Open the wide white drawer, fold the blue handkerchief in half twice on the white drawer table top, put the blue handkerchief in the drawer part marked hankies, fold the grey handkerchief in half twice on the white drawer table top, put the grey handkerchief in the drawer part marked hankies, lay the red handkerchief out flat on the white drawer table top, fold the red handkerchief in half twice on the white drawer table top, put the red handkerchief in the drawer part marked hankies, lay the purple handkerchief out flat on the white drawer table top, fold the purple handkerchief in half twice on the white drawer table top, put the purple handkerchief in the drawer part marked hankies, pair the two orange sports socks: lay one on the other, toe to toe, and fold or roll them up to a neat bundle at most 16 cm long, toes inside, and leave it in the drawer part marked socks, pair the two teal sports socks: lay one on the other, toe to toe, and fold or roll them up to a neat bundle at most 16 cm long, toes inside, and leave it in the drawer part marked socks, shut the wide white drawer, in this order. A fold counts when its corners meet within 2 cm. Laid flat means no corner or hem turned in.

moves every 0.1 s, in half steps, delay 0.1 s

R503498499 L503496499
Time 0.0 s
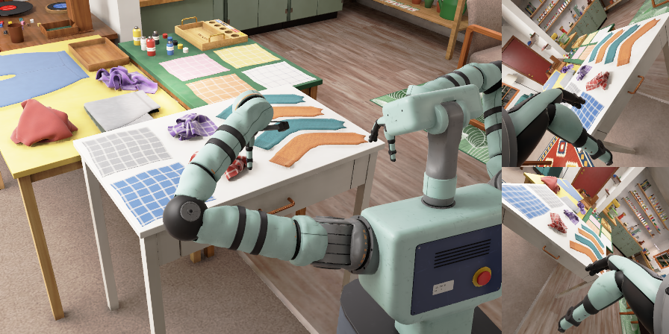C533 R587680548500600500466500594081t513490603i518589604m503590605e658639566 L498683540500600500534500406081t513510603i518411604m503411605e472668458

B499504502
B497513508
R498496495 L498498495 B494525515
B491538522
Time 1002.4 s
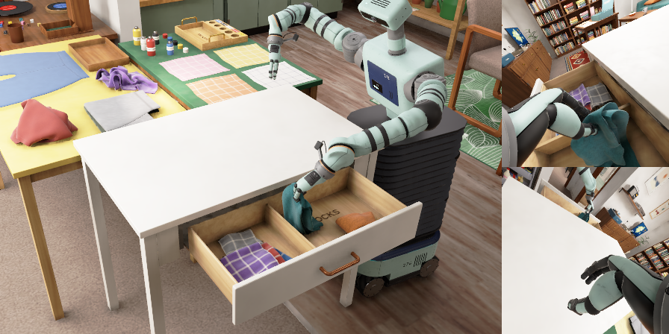C533 R527722756500600500479500402040t513513605i518566605m504565605e562687844 L540750589480593532576494565004t511474606i518458605m504457607e635689613

L490520497494504508500e485516504
L495516497495504506500
L498512499496502504500
hold
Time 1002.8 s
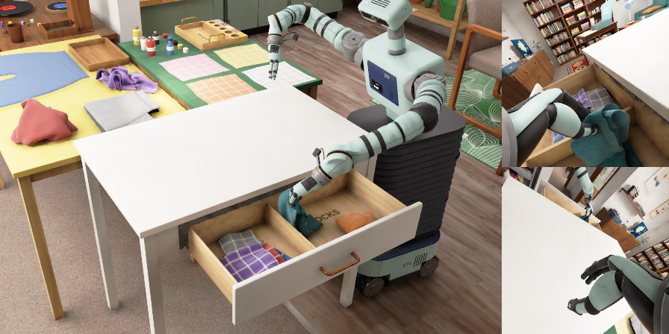C533 R527722756500600500479500402040t513513605i518566605m504565605e562686844 L537755588475593528578502563004t511473606i518458605m504457607e633692613

L504498502499500502500
L504496502
hold
hold
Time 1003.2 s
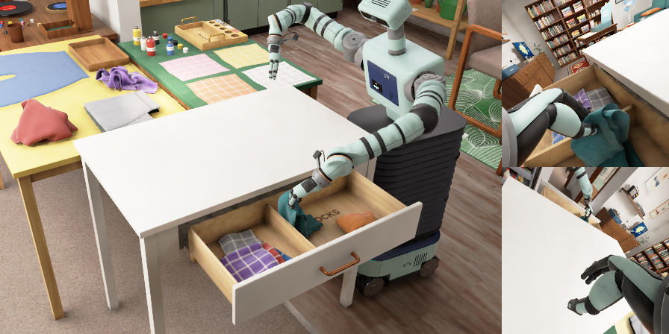C533 R527722756500600500479500402040t513513605i518566605m504565605e562686844 L537756588474593527578504563004t511473606i518458605m504457607e633693613

L504504504498502504500
L510510507494506508500
L517514511492508512500
L522514513488508514500
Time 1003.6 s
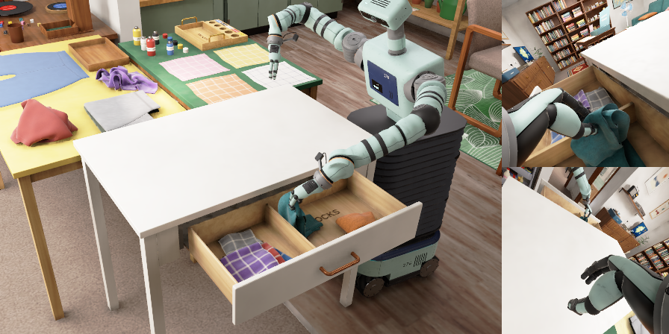C533 R527722756500600500479500402040t513513605i518566605m504565605e562686844 L538758588471592525579509560004t511473606i518458606m504457607e635693613

L525512517487508513500
L524508523490508511500e488454514
L526506524490508511500e465438525
L531504518487504512500e474450521
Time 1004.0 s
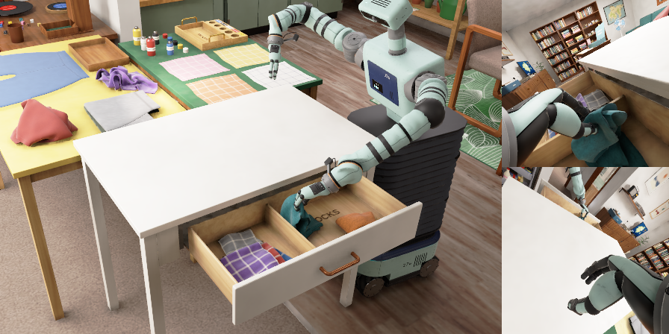C533 R527721756500600500479500402040t513513605i518566605m504565605e562686844 L543761592462591518581523553004t512473606i518457606m504457607e635683615

L534508517488504510500e492478507
L531512513488504510500e506498496
L529516514487504512500e512512490
L526518515489504513500e514520489
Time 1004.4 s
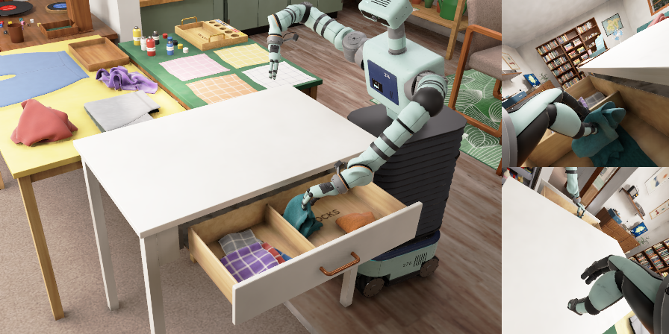C533 R527722756500600500479500402040t513513605i518566605m504565605e562686844 L549764595455589511580535548004t512473606i518457606m504457607e636681615

L523516516491504509500e517522488
L521516515492504507500e519522489
L521518515492502507500e517528488
L521520515492502507500e513534488
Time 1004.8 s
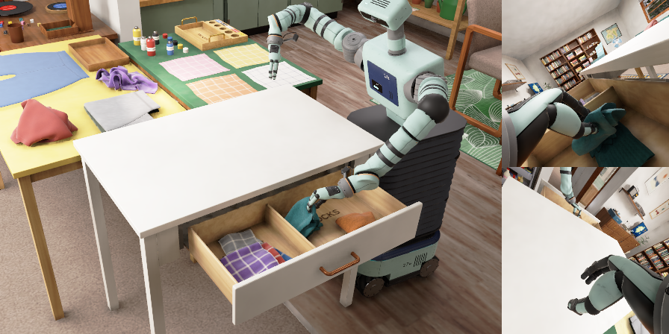C533 R527721756500600500479500402040t513513605i518566605m504565605e562687844 L553768598451587507579542544003t512473606i518457606m504457607e639684613

L517518511495502506500e509530491
L510514507496502504500e505524494
hold
L504498502
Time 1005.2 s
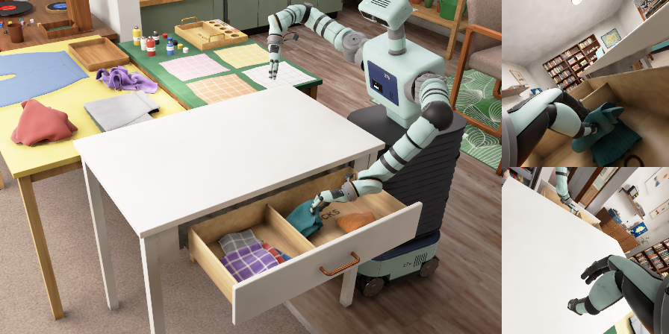C533 R527722756500600500479500402040t513513605i518566605m504565605e562687844 L556772599448585503578547541003t512473606i518457606m504457607e643689611

hold
hold
hold
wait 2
L503504504
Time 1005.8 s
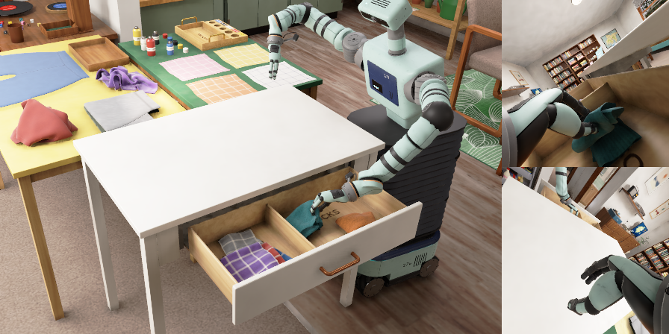C533 R527722756500600500479500402040t513513605i518566605m504565605e562687844 L556772599447585503578547541003t512473606i518457606m504457607e643689611

L504510506497500501500
L504512506e499518497
L504512506498498499500e502520496
L503512504496498498500
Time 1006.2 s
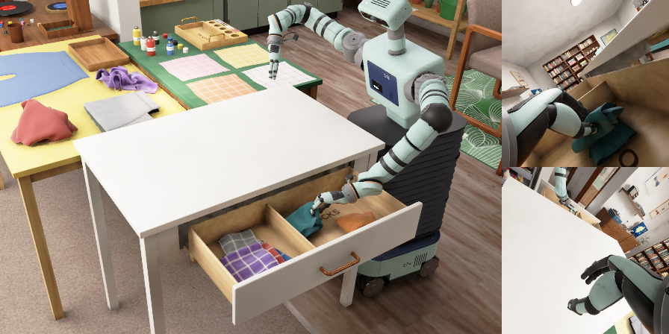C533 R527722756500600500479500402040t513513605i518566605m504565605e562687844 L556775600447585502578547541003t512473606i518457606m504457607e643691610

L503512504
hold
hold
hold
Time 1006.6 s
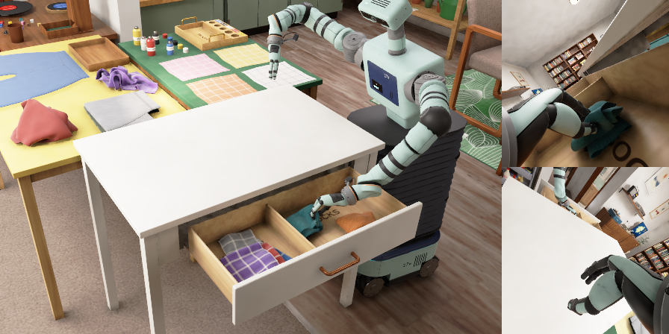C533 R527722756500600500479500402040t513513605i518566605m504565605e562687844 L556778601448585501578547541003t512473606i518457606m504457607e642693610

hold
Lt503473489i498516492m500509494
Lt502483494i499507497m500502497
Lt501499498i500492500m500489500
L502498501t501508499i500485500m501485500
Lt501510499i499484499m500487498
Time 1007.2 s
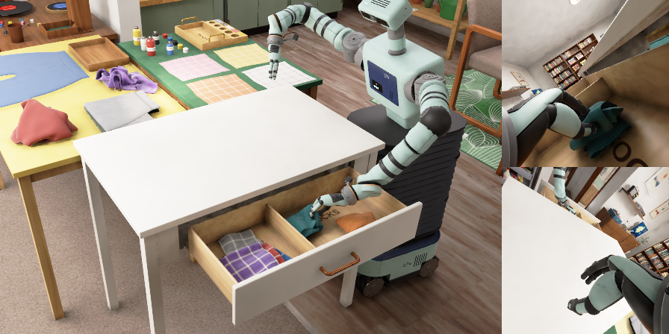C533 R527722756500600500479500402040t513513605i518566605m504565605e562687844 L556777601448585501578547541009t512472605i518452606m503450606e642693610

Lt500510499i499488498m500491498
Lt500504500i500496499m500497499
hold
Li500501501
Lt500499500
Li500501500
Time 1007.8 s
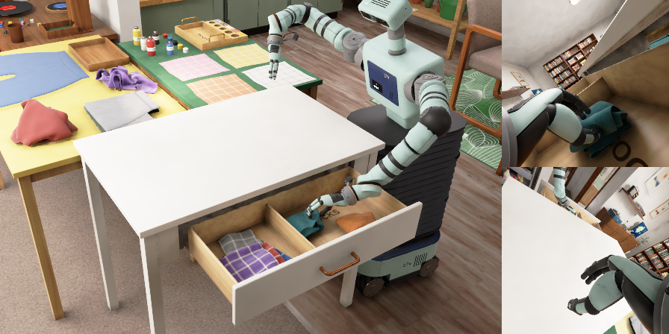C533 R527722756500600500479500402040t513513605i518566605m504565605e562687844 L556778601448585501578547541029t513481604i517440605m503440605e642693610

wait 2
L506494505498498499500e505504498
L513492509e515502496
L521490512e525502495
L523486516e525502495
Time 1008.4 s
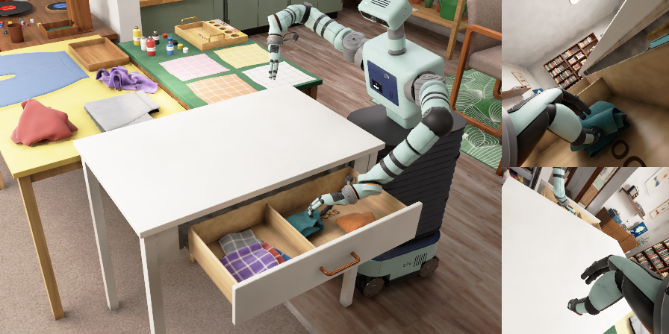C533 R527722756500600500479500402040t513513605i518566605m504565605e562686844 L558777602448586499578547541029t513481604i518440605m503440605e646693609

L525486517e530502495
L525486517
L523480516
L521478515
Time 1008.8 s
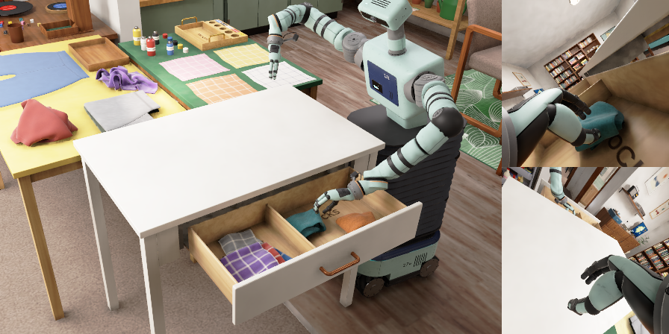C533 R527721756500600500479500402040t513513605i518566605m504565605e562687844 L563775605448586499578547541029t513481604i518440605m503440605e651693609

L518476513e530496499
L516474513
L517472511
L515470510
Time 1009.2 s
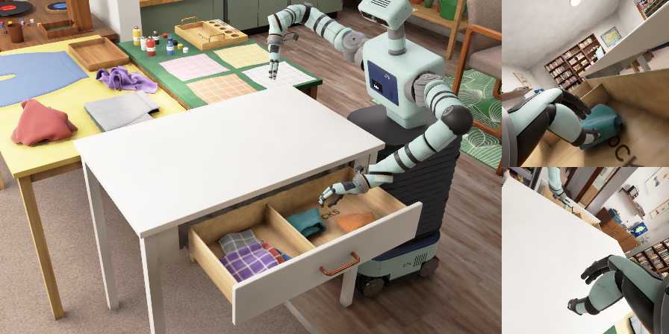C533 R527722756500600500479500402040t513513605i518566605m504565605e562686844 L567770608449586499578547541028t513481604i518440605m503440605e658691608

L511470510
L510470507
L508468506
L508468506
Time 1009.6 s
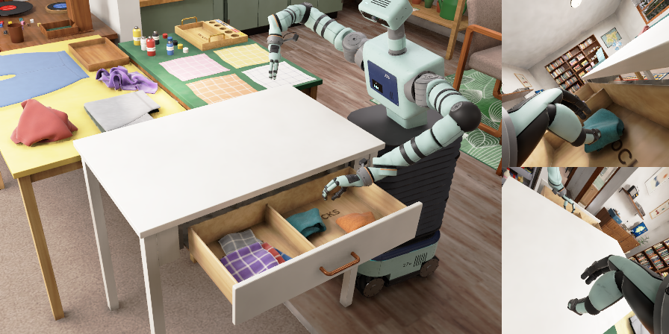C533 R527722756500600500479500402040t513513605i518566605m504565605e562687844 L569764609449586499578547541028t513481604i518440605m503440605e663688609

L509468504
L507468504
L503472504
L503480504
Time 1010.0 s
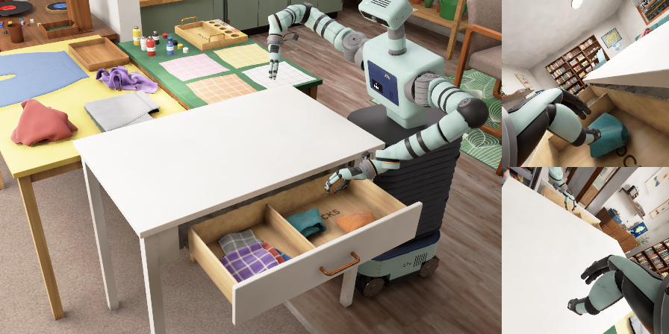C533 R527722756500600500479500402040t513513605i518566605m504565605e562687844 L571758610448586499578547541028t513481604i518440605m503440605e668685610

L502488501
hold
hold
hold
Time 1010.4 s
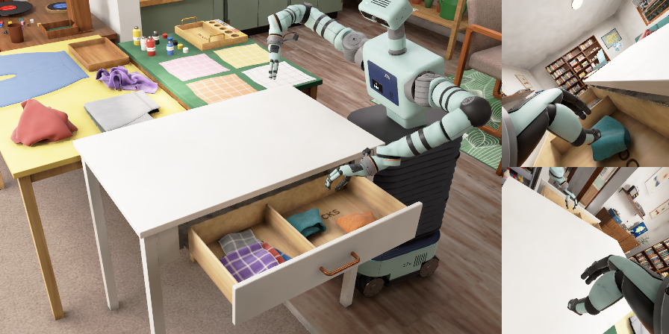C533 R527722756500600500479500402040t513513605i518566605m504565605e562687844 L571755611448586500578547541028t513481604i518440605m503440605e670685610

L511482496498502504500t500496500i500504500m500504500
L518468491496506504500
L526456484492508507500t500496500i500504500m500504500
L532452480490510511500t500496500i500504500m500504500
